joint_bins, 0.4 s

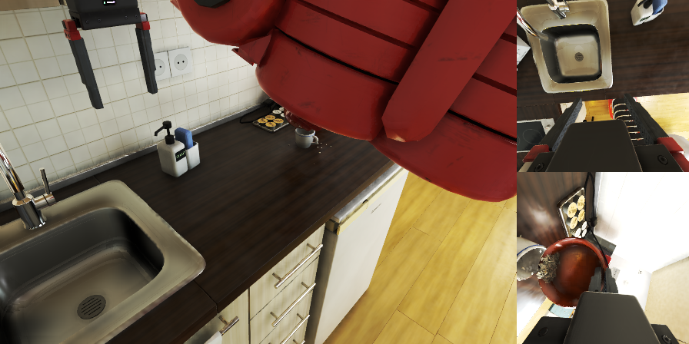R joints 26 28 -21 -12 -109 -24 33, 785 -335 1078, 68 -72 -17, 38 13 92, 6. L joints 51 36 -26 5 17 -40 7, 662 265 1280, 0 0 -100, 0 -100 0, 80. Torso joints 873. Camera 179 453 1459, 58 -58 -57, -71 -71 1

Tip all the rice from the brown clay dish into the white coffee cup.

120 126 133 129 121 126 116 0 128 128 128 128 128 128 128 255 128
